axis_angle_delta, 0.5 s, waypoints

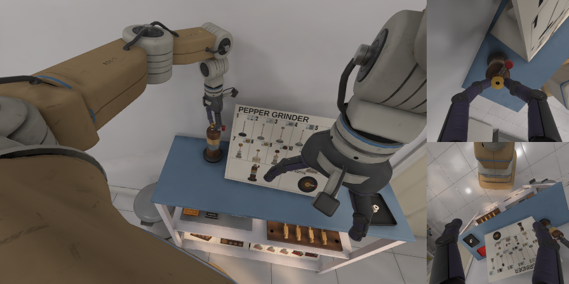R 283 29 406, 0 0 -100, 0 100 0, 126, tips 0 -74 146, 0 74 147. L 484 411 188, 0 0 -100, -43 -90 0, 18, tips 0 17 145, 0 -18 146. Base. Head 41 49. Camera 75 54 719, 49 43 -76, 66 -75 0

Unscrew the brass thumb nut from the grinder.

right position: 0.0 0.0 0.0; rotation: 0.98 0.20 0.00 0.1
left position: 0.1 0.0 0.0; rotation: -0.02 0.02 -1.00 7.0; gripper: 1.9; thumb: 0.0 0.2 0.0; index: 0.0 -0.2 0.0
